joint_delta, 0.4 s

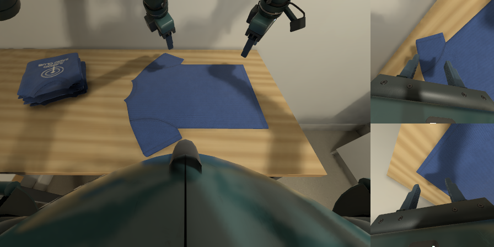R joints 122 32 -126 77 -71 65 -15, 609 -227 136, 32 0 -95, -75 61 -25, 59. L joints 115 8 -127 57 -68 55 -14, 680 76 131, 48 -6 -88, -76 -53 -38, 59. Torso joints 244. Base. Head 0 54. Camera 102 0 382, 58 0 -81, 0 -100 0

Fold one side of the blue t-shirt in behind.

R442479516437470464647494 L439495522447441456650494 B500500500
